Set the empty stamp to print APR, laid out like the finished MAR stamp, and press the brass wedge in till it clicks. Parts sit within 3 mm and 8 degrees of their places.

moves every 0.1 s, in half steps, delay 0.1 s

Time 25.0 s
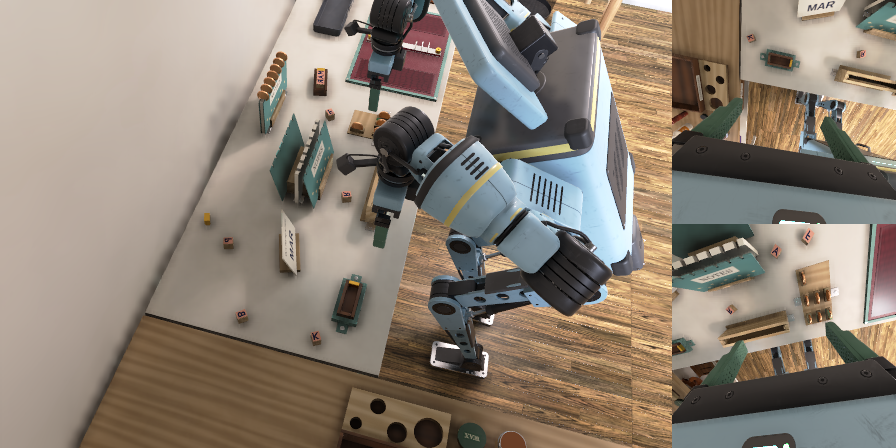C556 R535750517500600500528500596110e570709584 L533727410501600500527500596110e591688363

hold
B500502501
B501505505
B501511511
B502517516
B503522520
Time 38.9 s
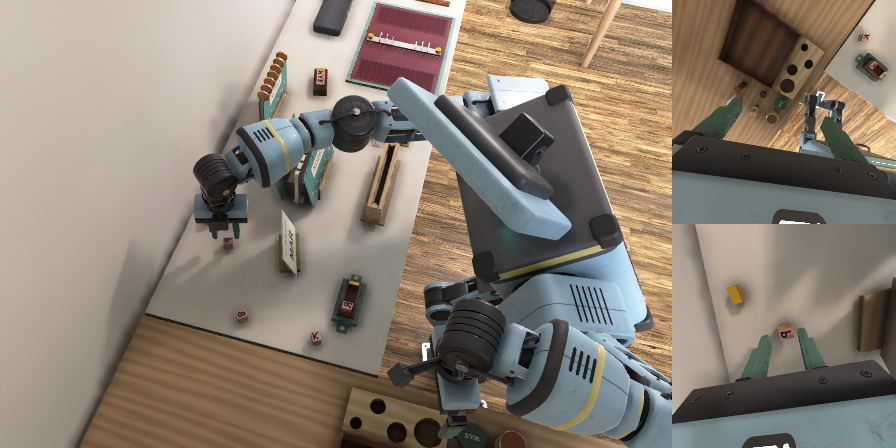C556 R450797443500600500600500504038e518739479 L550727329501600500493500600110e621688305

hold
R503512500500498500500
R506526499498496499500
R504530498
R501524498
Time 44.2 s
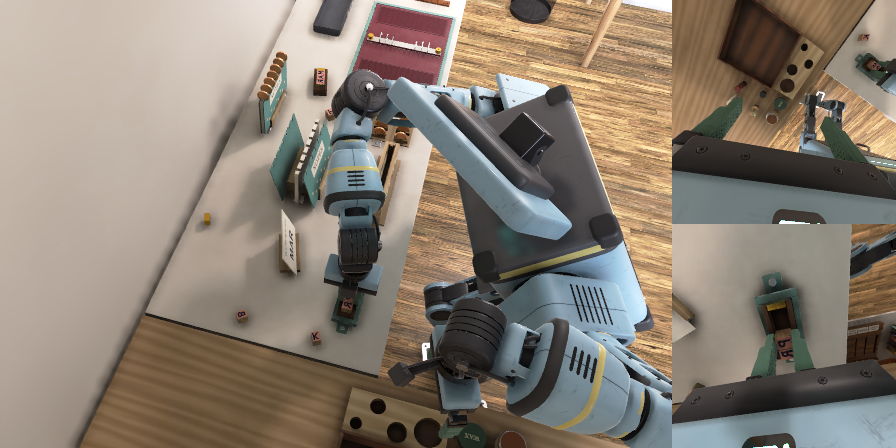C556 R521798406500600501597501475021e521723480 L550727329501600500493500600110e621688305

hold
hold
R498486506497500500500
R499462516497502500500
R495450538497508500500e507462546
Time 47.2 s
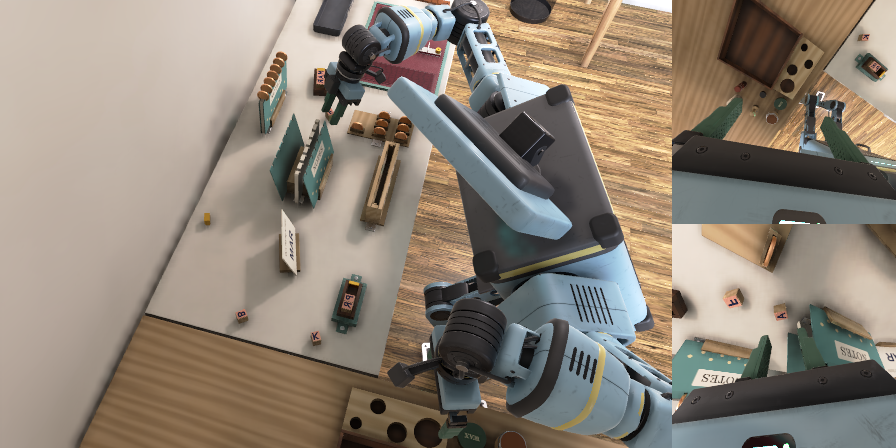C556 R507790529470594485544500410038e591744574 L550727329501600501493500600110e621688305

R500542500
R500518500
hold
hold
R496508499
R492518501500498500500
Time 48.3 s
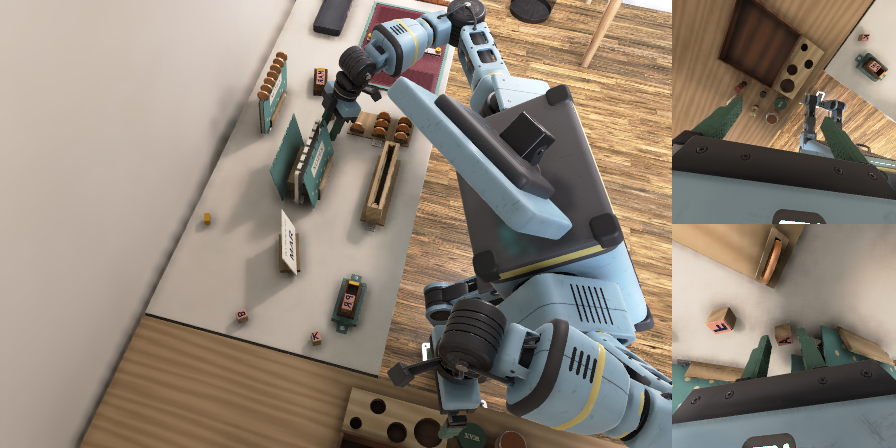C556 R506801529470594485545500410038e590745574 L550727329501600500493500600110e621688305

hold
hold
R500500500500500500462
hold
hold
hold
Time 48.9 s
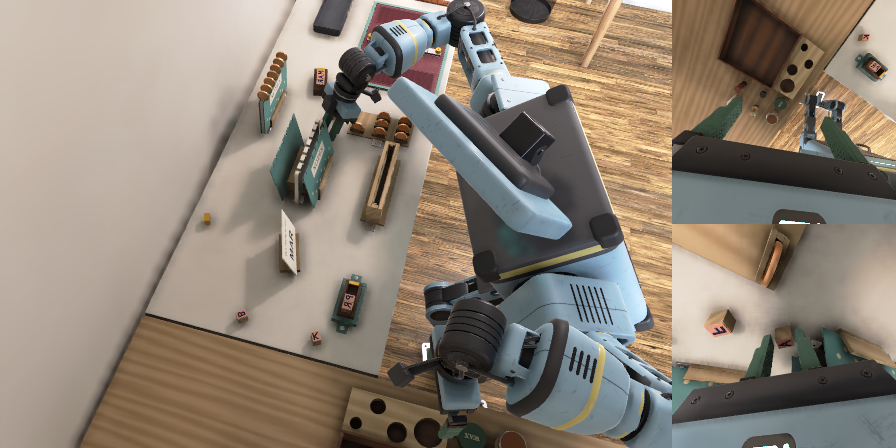C556 R506802529470594485545500410021e590745574 L550727329501600500493500600110e621688305

hold
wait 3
R500470500
R500438500
R500414500
R498400499
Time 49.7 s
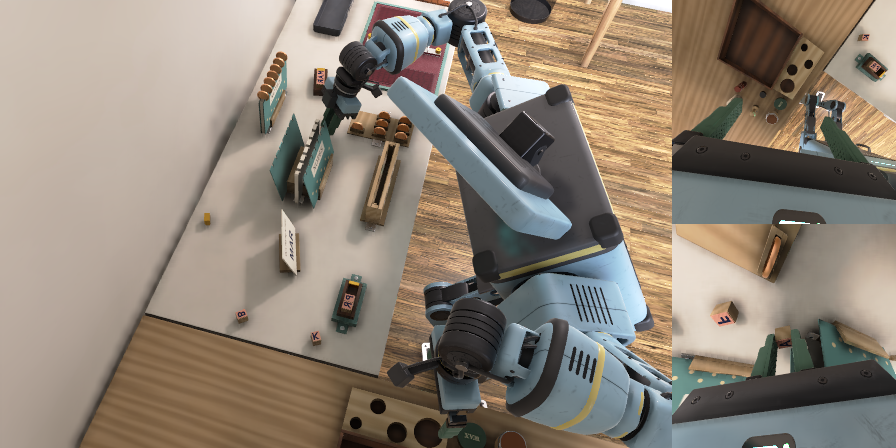C556 R506793529469594485544500410021e590744574 L550727329501600501493500600110e621688305

R499396494500498500500
R500400486500496500500
R505420462500492500500
R509444435501486498500
R510472412501482498500e453472487
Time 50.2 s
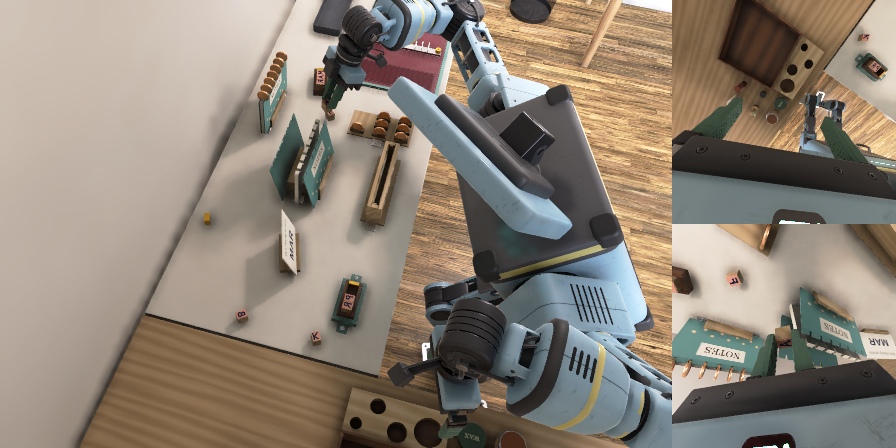C556 R507768523470594483549500413021e583739573 L550727329501600500493500600110e621688305

R513490397500480500500e449468482
R515502391499478502500e449470482
R517508392500476500500
R516514394498476499500
R514522395498478499500
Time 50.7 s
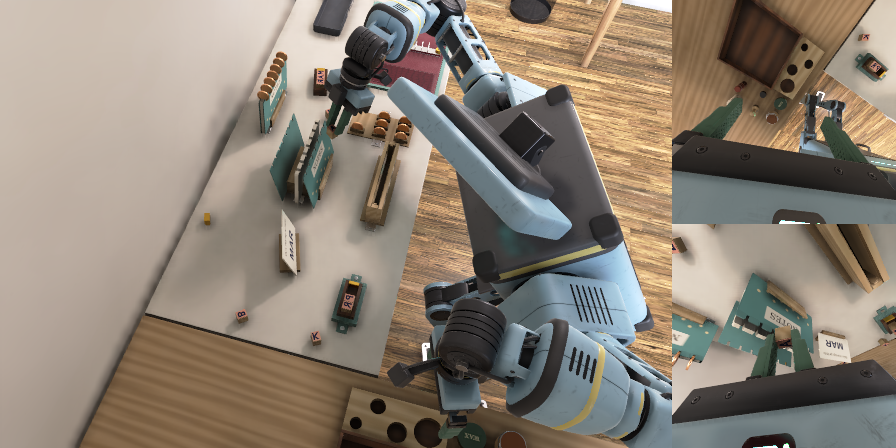C556 R510767495474594479565501424021e567731567 L550727329501600500493500600110e621688305

R514524395497478500500e432476458
R516524394499478502500
R516526397500478500500
R516526397498478499500
R514526395498478499500e427484430
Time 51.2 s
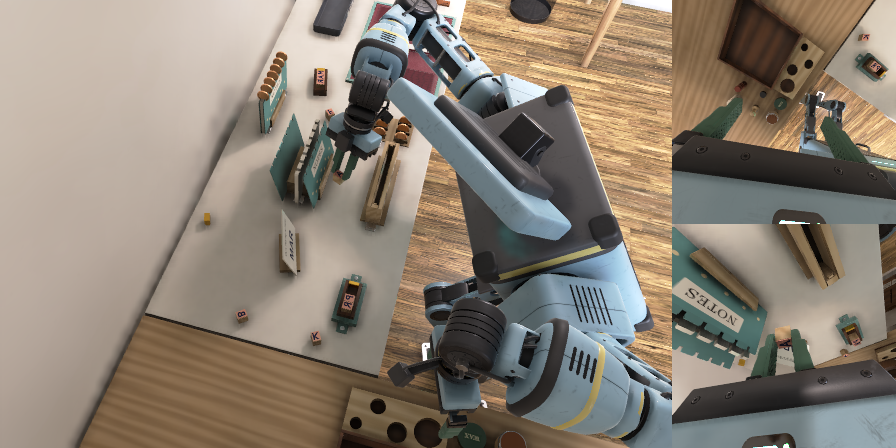C556 R514774466479594473580500440021e547726552 L550727329501600500493500600110e621688305

R514526395500478500500e428484421
R514524395499478502500e433492414
R513526397499478502500e440496412
R515526398500478500500
R515524398498478499500
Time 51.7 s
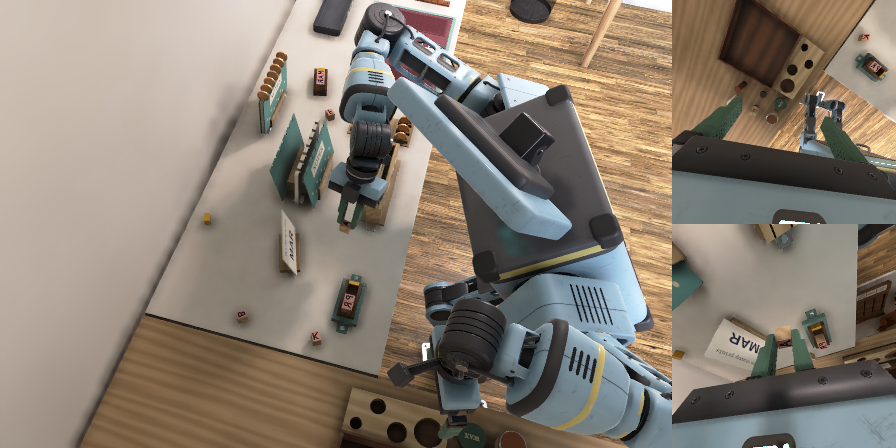C556 R518781437485594470591501458021e529724528 L550727329501600500493500600110e621688305

R514526400497480500500
R512526406499480502500e468510407
R511524425500484500500
R507522451500490500500
R503514478
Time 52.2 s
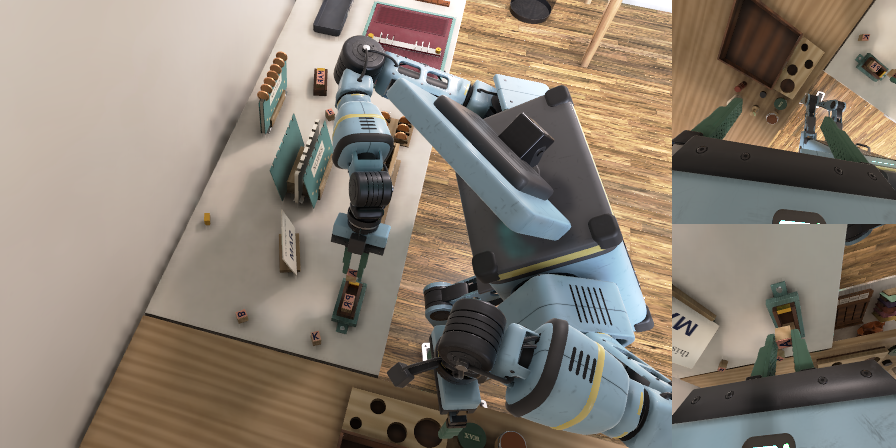C556 R522788413491594468596500474021e521727506 L550727329501600500493500600110e621688305

hold
hold
hold
R499504502
R498510503
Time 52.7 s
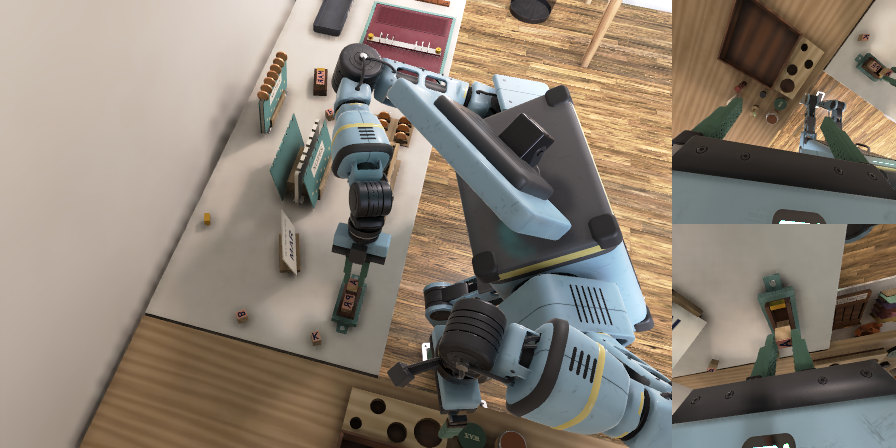C556 R522789411491594467597500475021e520728506 L550727329501600500493500600110e621688305

R498518503
R500520500
R500520500
R502518501
R500518500
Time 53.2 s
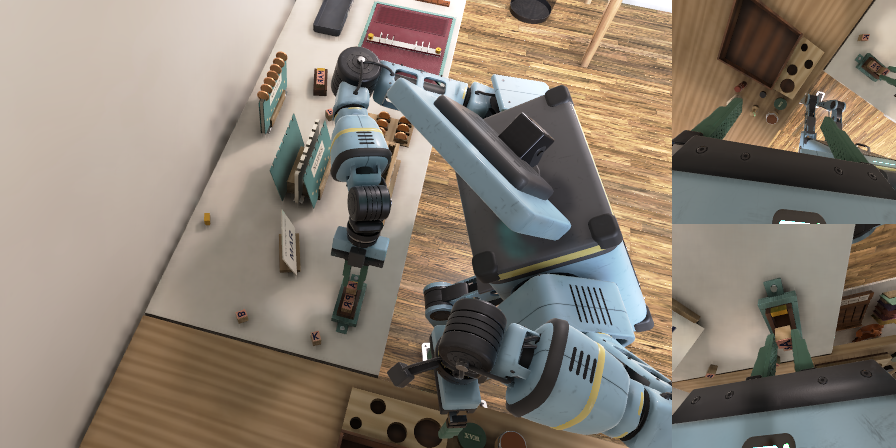C556 R522794412491594467597500475021e520731506 L550727329501600501493500600110e621688305

R500516500
R500514497
R501512496
R498510496
R498508496
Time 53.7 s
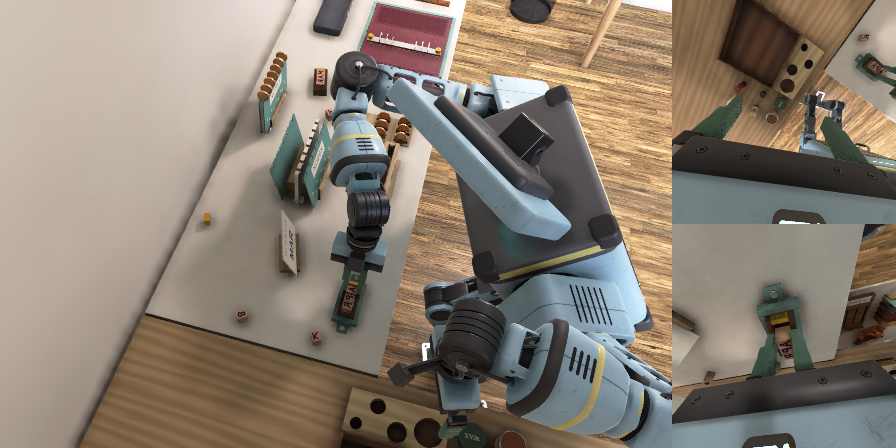C556 R522798411491594467597500475021e519733505 L550727329501600501493500600110e621688305

hold
hold
hold
R500504500500498500517
hold
hold
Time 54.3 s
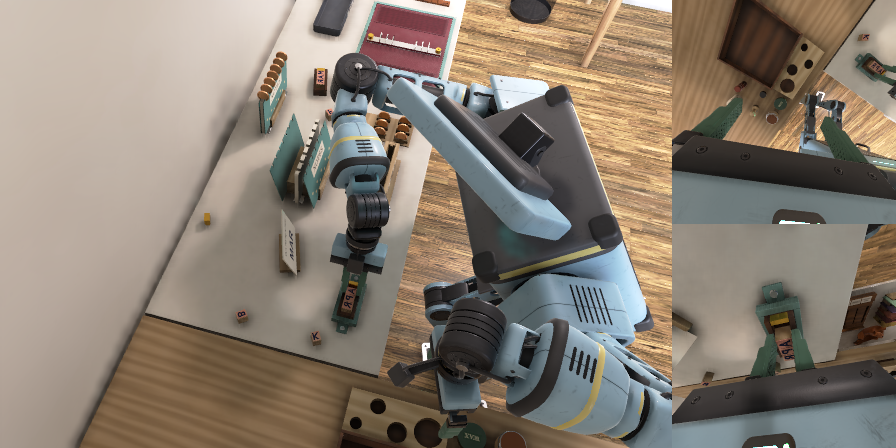C556 R521798411491594467597500475036e519734505 L550727329501600500493500600110e621688305

hold
R496486502500498500500
R491460506501494498500e506474509 Le500498500
R471442517506482499500
R445438533510464500500
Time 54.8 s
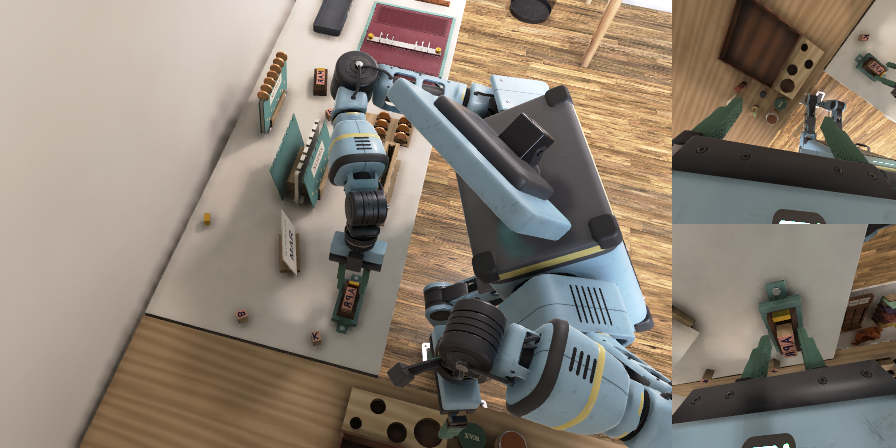C556 R520793412493594467598500479038e520729507 L550727329501600501493500600110e621688305

R426446546514450500500
R417452549514444500500
R413462551516440501500
R408474555517438504500
R406486558517436507500
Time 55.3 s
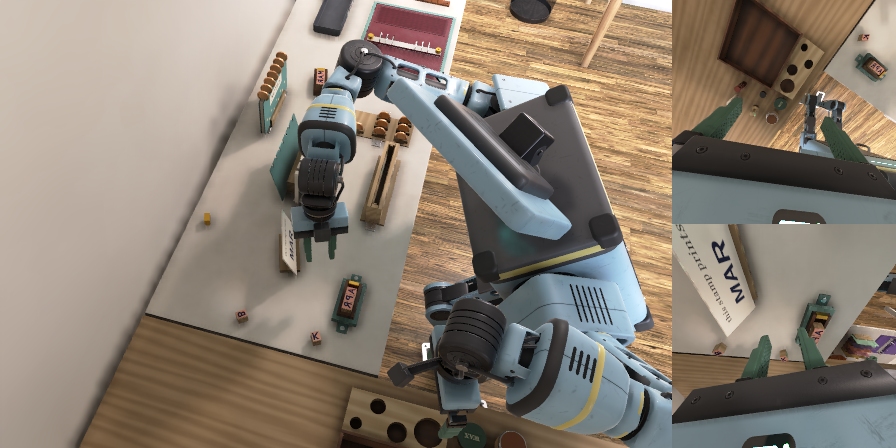C556 R499780425506598480596500528038e521728508 L550727329501600500493500600110e621688305

R403496559516434511500
R401502558515434513500
R399506557515436513500
R401514555514436515500
R401526555510436517500
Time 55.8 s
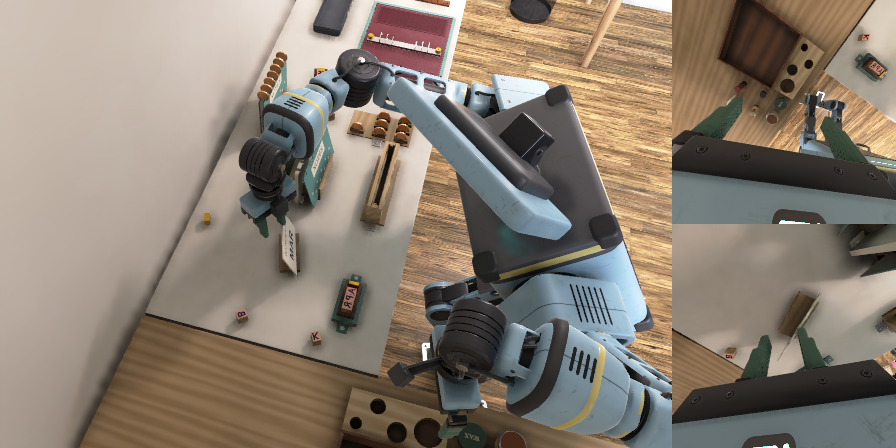C556 R473779441504600497563500577038e519730501 L550727329501600500493500600110e621688305

R399534554509436518500
R400536552507438517500
R404538547506440519500
R406542544503442519500
R423546537501452516500
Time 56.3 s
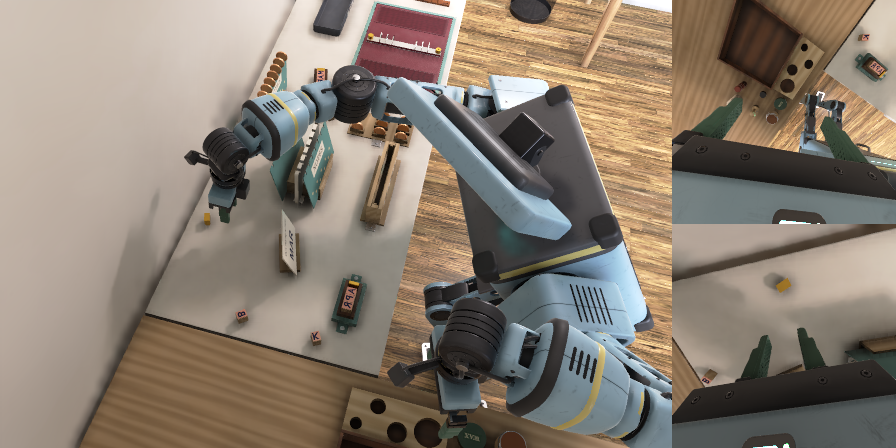C556 R447788455489599501511501599038e518737494 L550727329501600500493500600110e621688305

R450546523502468511500
R474534509501484508500
R490516500
R497502500
hold
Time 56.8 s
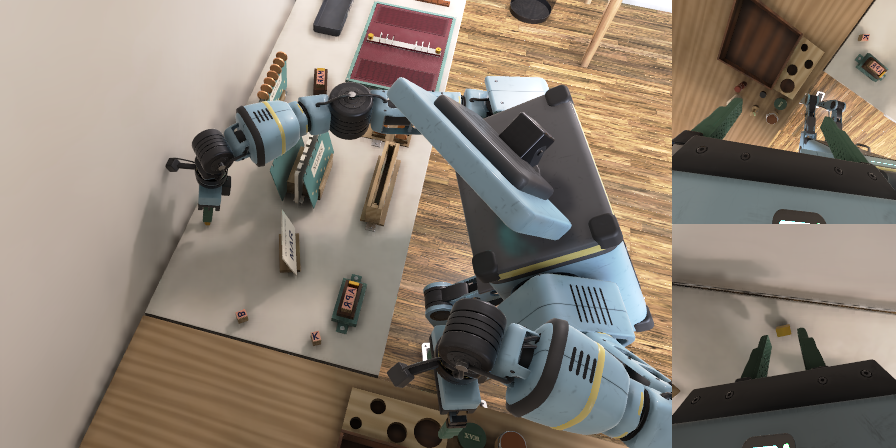C556 R437797459483598498491500600038e517742492 L550727329501600500493500600110e621688305

hold
R501514498
R504526498500498500500
R503530500
R500524500
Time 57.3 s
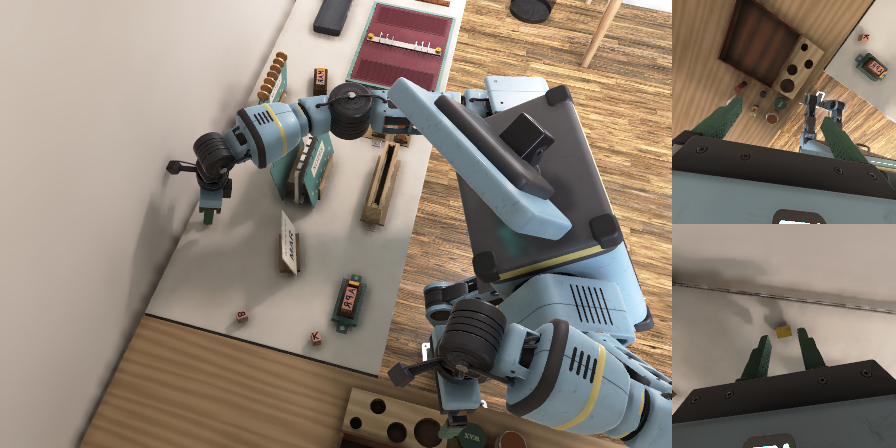C556 R438800459483598498490500600038e517744492 L550727329501600501493500600110e621688305

R501514498
hold
hold
R499500502500500500462
hold
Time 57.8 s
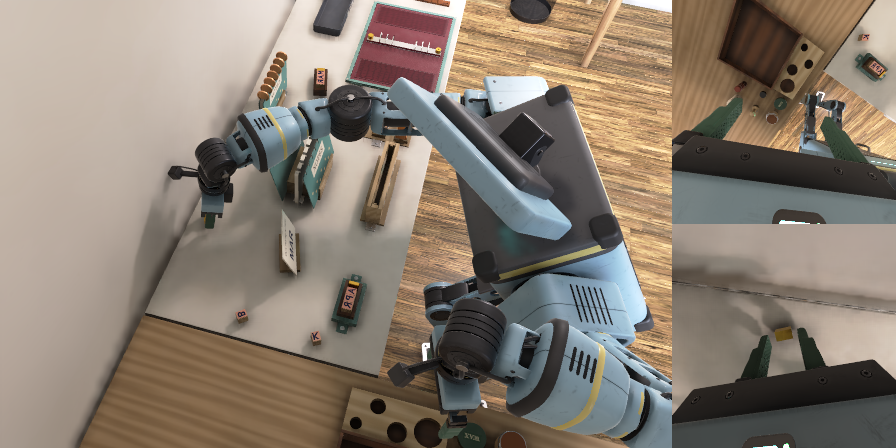C556 R438803459482598498490500600038e517745493 L550727329501600501493500600110e621688305

hold
hold
hold
hold
R501474498
R504444498
